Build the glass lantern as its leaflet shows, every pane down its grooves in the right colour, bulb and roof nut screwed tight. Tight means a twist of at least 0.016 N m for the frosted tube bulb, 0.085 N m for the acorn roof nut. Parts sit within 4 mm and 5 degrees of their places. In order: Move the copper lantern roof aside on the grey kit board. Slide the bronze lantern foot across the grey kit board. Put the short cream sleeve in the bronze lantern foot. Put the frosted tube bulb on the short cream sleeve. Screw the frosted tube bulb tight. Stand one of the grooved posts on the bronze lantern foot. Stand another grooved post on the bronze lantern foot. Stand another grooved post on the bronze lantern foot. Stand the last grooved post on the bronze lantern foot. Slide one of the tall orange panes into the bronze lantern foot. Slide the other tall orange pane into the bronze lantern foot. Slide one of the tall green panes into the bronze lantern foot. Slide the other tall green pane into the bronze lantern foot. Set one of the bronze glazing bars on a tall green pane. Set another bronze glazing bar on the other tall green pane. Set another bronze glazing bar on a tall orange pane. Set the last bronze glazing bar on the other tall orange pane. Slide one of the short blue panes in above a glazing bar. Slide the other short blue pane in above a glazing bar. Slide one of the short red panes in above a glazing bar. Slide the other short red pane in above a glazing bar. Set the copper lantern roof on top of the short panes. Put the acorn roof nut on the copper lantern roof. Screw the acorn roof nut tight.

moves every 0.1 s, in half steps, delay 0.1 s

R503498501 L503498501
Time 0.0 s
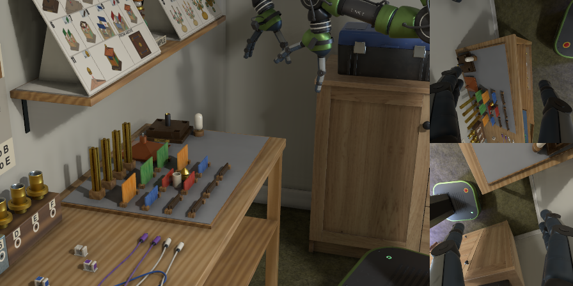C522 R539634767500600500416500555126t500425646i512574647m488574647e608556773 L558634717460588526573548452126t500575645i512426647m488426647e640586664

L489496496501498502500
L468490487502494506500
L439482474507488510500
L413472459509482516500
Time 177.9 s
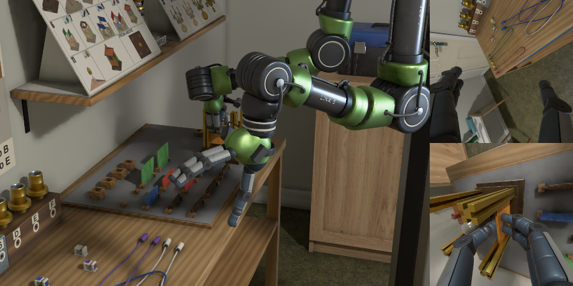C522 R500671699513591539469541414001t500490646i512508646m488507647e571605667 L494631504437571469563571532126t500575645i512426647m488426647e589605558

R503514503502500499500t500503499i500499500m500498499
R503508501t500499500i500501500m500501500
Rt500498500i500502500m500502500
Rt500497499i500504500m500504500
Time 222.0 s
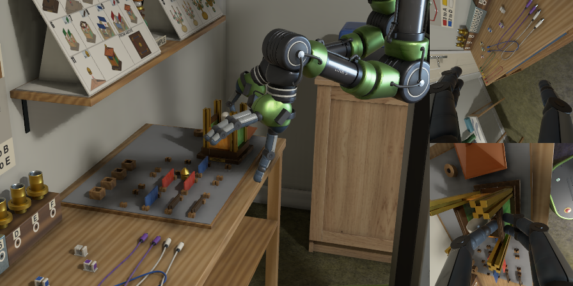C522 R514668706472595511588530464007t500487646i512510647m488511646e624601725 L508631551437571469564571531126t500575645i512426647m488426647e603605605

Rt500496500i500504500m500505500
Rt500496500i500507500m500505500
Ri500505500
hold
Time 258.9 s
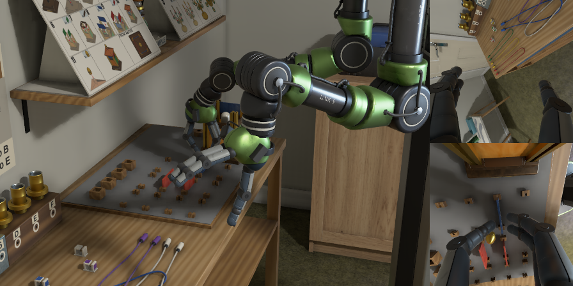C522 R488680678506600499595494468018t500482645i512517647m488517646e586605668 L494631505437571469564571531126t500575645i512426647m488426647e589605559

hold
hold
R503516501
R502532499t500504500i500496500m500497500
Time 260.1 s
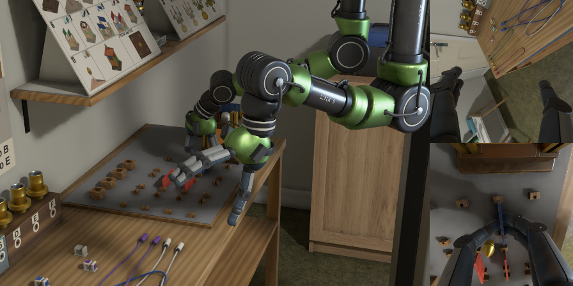C522 R488689677505600499595495469001t500491646i512509648m488510647e584605668 L494631504437571469564571531126t500575645i512426647m488426647e589605559

Rt500503498i500496498m500499499
Rt500508497i500494498m500498499
Rt500511495i500493497m500496497
Ri500493497
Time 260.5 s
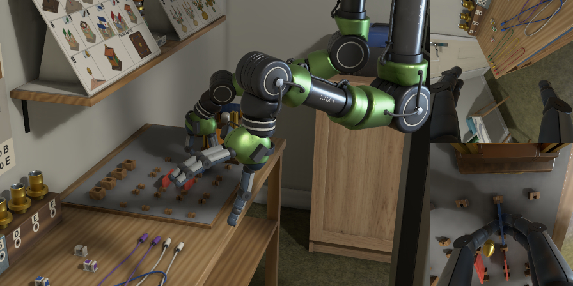C522 R488689677505600499595495469000t500491645i512508647m488509647e584605668 L494631505437571469564571531126t500575645i512426647m488426647e589605559

Rt500509496i500492496m500494497
Ri500492497
R500488500
R500470500
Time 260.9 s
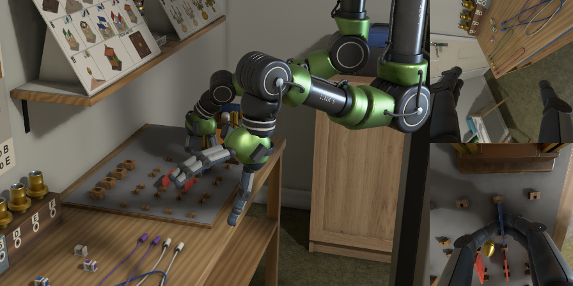C522 R488689677505600499595495469000t500492645i512508647m488509646e584605668 L494631505437571469564571531126t500575645i512426647m488426647e589605559

R502450506498510501500
R508432514498526501500
R511422526496550502500
R516416537496570502500
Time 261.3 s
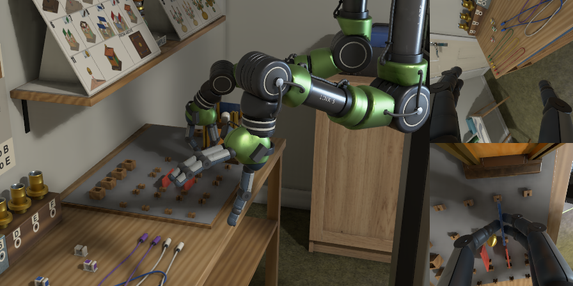C522 R488680679504600497592495461000t500492645i512508647m488509646e586605668 L494631504437571469564571531126t500575645i512426647m488426647e589605559

R515416544494584502500
R516420547495590504500
R519422549497592503500
R519424549497592503500
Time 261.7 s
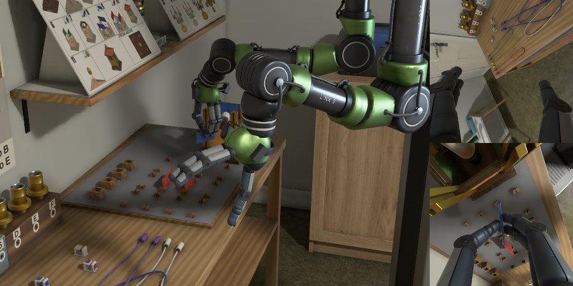C522 R490666685500600493564495424000t500492645i512508647m488509646e588605668 L494631505437571469564571531126t500575645i512426647m488426647e589605559

R520426550497592503500
R521428550498592505500
R527434547499592503500
R532440545499592503500
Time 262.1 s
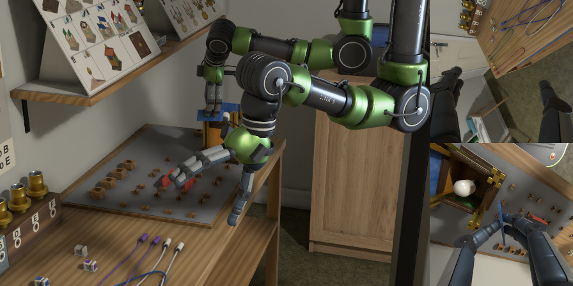C522 R494654694492599493517494402000t500492645i512508647m488509646e586605668 L494631505437571469564571531126t500575645i512426647m488426647e589605559

R536458539500584500500
R537480530500570500500
R528494520499550498500
R518500512499528498500
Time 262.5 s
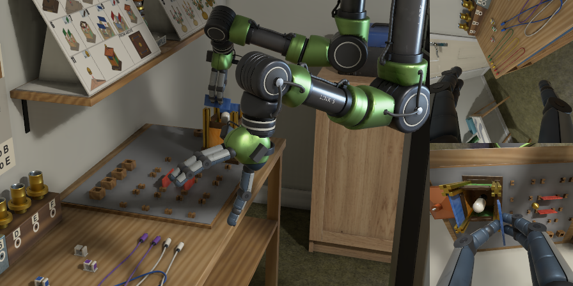C522 R499648700488599497471493405000t500492645i512508647m488509646e584605668 L494631505437571469564571531126t500575645i512426647m488426647e589605559

hold
hold
hold
R502504499498502501500
R502508499496504502500
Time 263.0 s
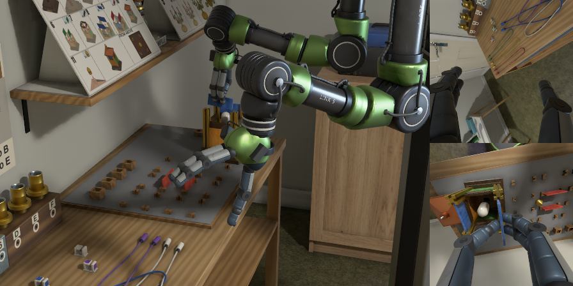C522 R500648701489599497463493407000t500492645i512508647m488509646e583605668 L494631505437571469564571531126t500575645i512426647m488426647e589605559

R502512499
R503510501
R504508500
R506508499
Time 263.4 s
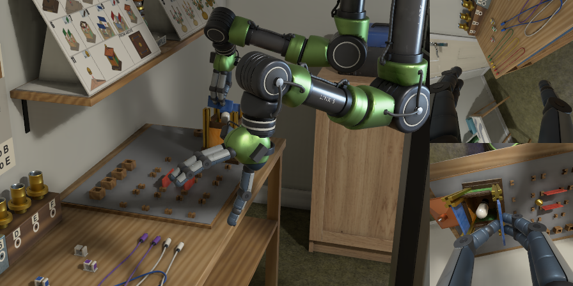C522 R500650701488599496461492408000t500492645i512508647m488509646e584605668 L494631505437571469564571531126t500575645i512426647m488426647e589605559

R506510498499500498500
R504510498498500496500
R498510501496500491500
R493510505494500485500
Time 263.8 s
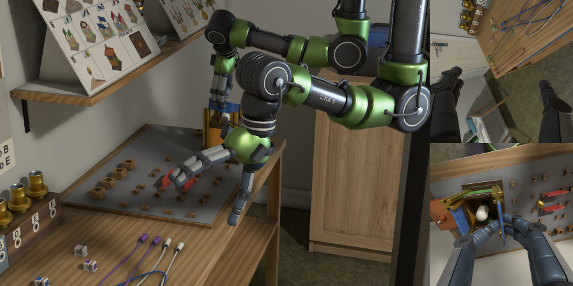C522 R501651700489599495461492408000t500492645i512508647m488509646e584605668 L494631505437571469564571531126t500575645i512426647m488426647e589605559

R493508505494500487500
hold
R502500499498500496500t500508497i500491496
hold
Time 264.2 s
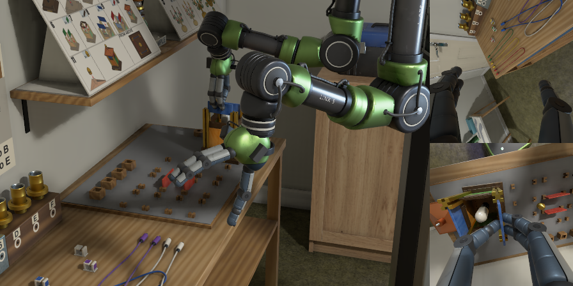C522 R500653701496600493461492408000t500492645i512508647m488509646e579605669 L494631505437571469564571531126t500575645i512426647m488426647e589605559

hold
hold
R501514502
R501528502
